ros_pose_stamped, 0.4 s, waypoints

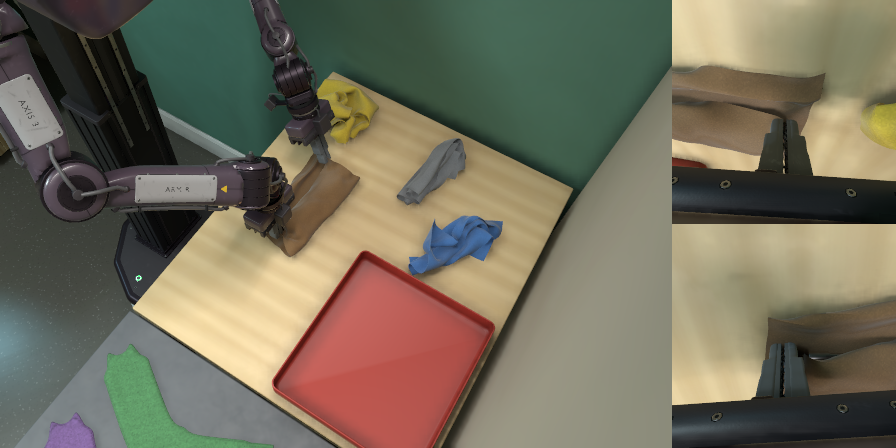R 386 -51 821, 8 1 -100, 0 100 1, 2. L 374 160 838, 44 -11 -89, 2 99 -11, 2. Base. Camera 799 -510 1957, -24 42 -88, 85 53 2
right_pose: {position: {x: 0.3859, y: -0.0513, z: 0.8214}, orientation: {x: -0.002, y: 0.999, z: 0.004, w: 0.039}}
right_gripper: {position: 0.0016}
left_pose: {position: {x: 0.3735, y: 0.1596, z: 0.8377}, orientation: {x: -0.001, y: 0.972, z: -0.055, w: 0.227}}
left_gripper: {position: 0.0017}
base: {forward: 0.0000, left: 0.0000, turn_left: 0.000}

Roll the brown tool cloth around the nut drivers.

right_pose: {position: {x: 0.3863, y: -0.0569, z: 0.8420}, orientation: {x: 0.003, y: 1.000, z: 0.022, w: 0.016}}
right_gripper: {position: 0.0000}
left_pose: {position: {x: 0.3774, y: 0.1593, z: 0.8530}, orientation: {x: 0.006, y: 0.979, z: -0.053, w: 0.196}}
left_gripper: {position: 0.0000}
base: {forward: -0.0001, left: -0.0001, turn_left: 0.000}
